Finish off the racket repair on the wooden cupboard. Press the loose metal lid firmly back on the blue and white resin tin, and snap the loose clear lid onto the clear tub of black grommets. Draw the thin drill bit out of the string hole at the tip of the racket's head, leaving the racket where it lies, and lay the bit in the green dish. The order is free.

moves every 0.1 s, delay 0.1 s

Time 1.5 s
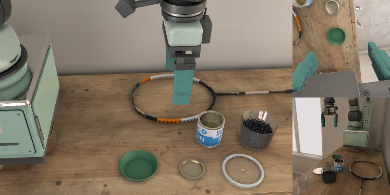C540 R516591370500600500505500400094e454480385

hold
R502504500
R505510501500499500500
R511520501500498500500
R518531502500496500500
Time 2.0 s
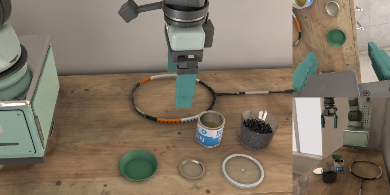C540 R518595370500600500507500400094e459482384

R523538503500495500500
R524540503500495500500
R524542503500496500500
R524543503500496500500
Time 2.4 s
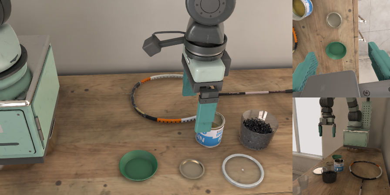C540 R527611371500600500513500401094e471490382

R524542502500495499500
R524542502500495499500
R525543503500495500500
R525542503500495500500
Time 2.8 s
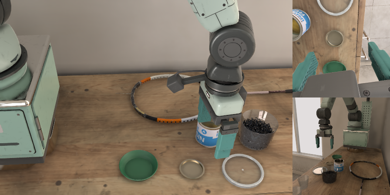C540 R539632372499600500521501402094e491508380

R524541502500495499500
R523540502500495499500
R517531502
R511521501
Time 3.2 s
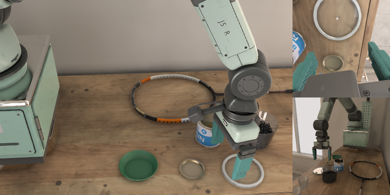C540 R549649373500600500527501404094e501524379

R507511500
R503504500
hold
hold
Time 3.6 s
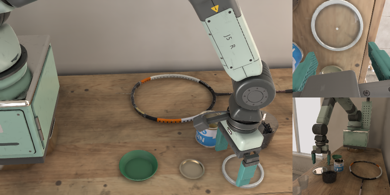C540 R551652374500600500527500404094e503527379

R500505500
R500510500
R500513500
R500515501
R500514501
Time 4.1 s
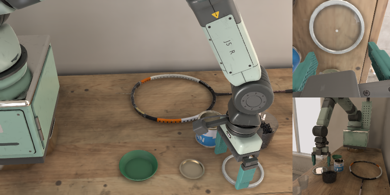C540 R551656374500600500527500404094e505531379

R501510501
R502506501
R503502501
hold
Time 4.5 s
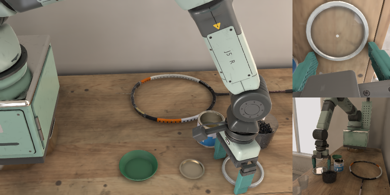C540 R551660374500600500527500404094e506534379

hold
R500500500500499500497
R500500500500499500496
hold
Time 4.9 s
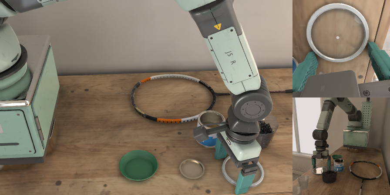C540 R552660374500600500528500404091e506534379

R500500500500500500497
hold
hold
R500500500500500500496
R500500500500500500509
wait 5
R500492500
R500482500
R500467500
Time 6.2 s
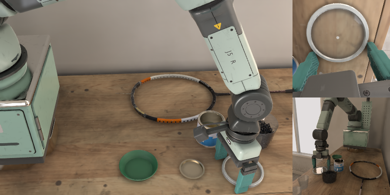C540 R552658374500600500528500404091e505531379

R500456501
R503450506
R507454513
R514470527
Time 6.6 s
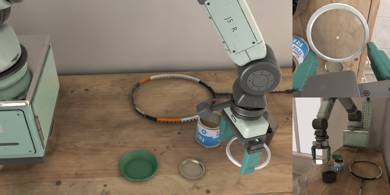C540 R553639376501600500528500404091e498517382

R521488539
R523505543
R522513542
R516512531
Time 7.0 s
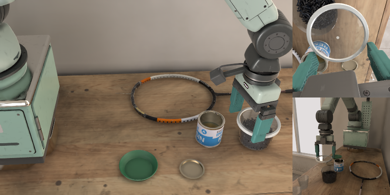C540 R561635392500600500528500404091e502523393

R510508519
R505504509
hold
R500500500
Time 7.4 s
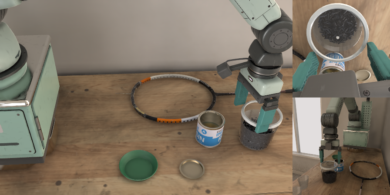C540 R565638400500600500528500404091e503526396

hold
R500501500
R500505500
R500510501
R501512501
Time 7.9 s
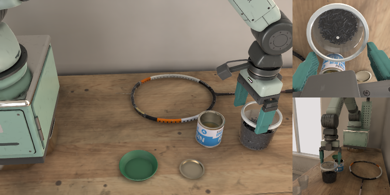C540 R565640400500600501528501404091e504527396

R501511500
R500508500
R500505500499500500510
R500503500
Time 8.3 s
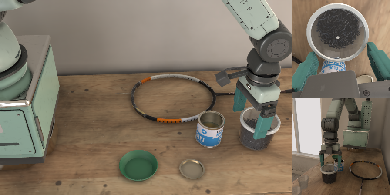C540 R565644400500600500528500404094e505530396

hold
hold
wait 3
R499495500
R500491500500500500472
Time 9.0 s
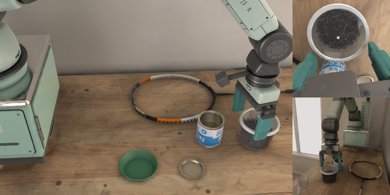C540 R565644400500600500528500404094e505529396

R506493502
R513496504
R517499505
R517501504
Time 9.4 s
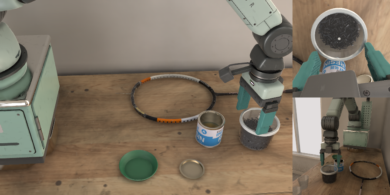C540 R569641401500600500528500404068e506532397

R511504503
R505504502
R501506500
R500508500
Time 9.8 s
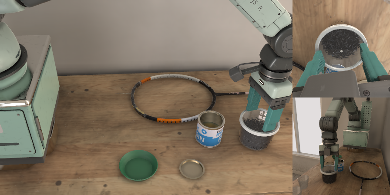C540 R573643402500600500528500404066e507536398

R499509500
R497511500
R497511499
hold
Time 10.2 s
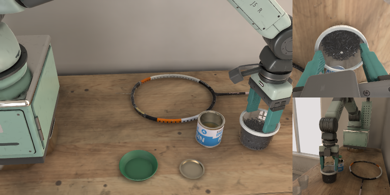C540 R573643402500600500528500404066e507536397

hold
R499504500
R500497499
R497490498
R492485495500501500508
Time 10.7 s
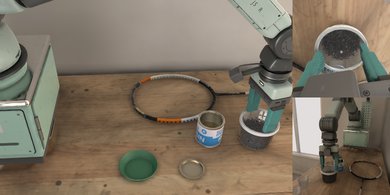C540 R572642402500600500528500404066e507534397

R481480489
R471478483500500500500
R463485478
R458495476
